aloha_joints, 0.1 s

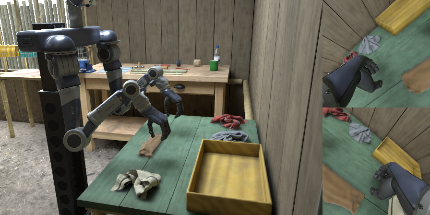R joints 35 19 -51 116 11 -94 18, 442 -133 104, -7 7 -99, 99 11 -7, 28, tips 15 25 124, 21 69 125, 4 69 125, -13 69 121, -27 71 109. L joints -3 13 -4 116 4 -95 3, 442 138 104, -8 -5 -100, -99 11 7, 28, tips 15 -25 124, 21 -68 125, 4 -68 125, -13 -69 122, -28 -71 109. Torso joints 570. Base. Camera 752 -1187 580, -26 92 -30, 97 26 -2
[-0.044, 0.224, -0.068, 2.019, 0.067, -1.667, 0.055, 0.29, 0.015, -0.025, 0.124, 0.021, -0.068, 0.125, 0.004, -0.068, 0.125, -0.013, -0.069, 0.122, -0.028, -0.071, 0.109, 0.619, 0.337, -0.894, 2.017, 0.200, -1.638, 0.316, 0.29, 0.015, 0.025, 0.124, 0.021, 0.069, 0.125, 0.004, 0.069, 0.125, -0.013, 0.069, 0.121, -0.027, 0.071, 0.109, 0.570, 0.000, 0.000, 0.000]

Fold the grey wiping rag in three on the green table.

[-0.046, 0.225, -0.070, 2.019, 0.064, -1.668, 0.059, 0.29, 0.015, -0.026, 0.125, 0.021, -0.068, 0.125, 0.004, -0.068, 0.125, -0.013, -0.069, 0.122, -0.028, -0.071, 0.109, 0.624, 0.335, -0.893, 2.018, 0.202, -1.638, 0.311, 0.29, 0.015, 0.025, 0.124, 0.021, 0.069, 0.125, 0.004, 0.069, 0.125, -0.012, 0.069, 0.121, -0.028, 0.071, 0.109, 0.570, 0.026, 0.043, 0.000]
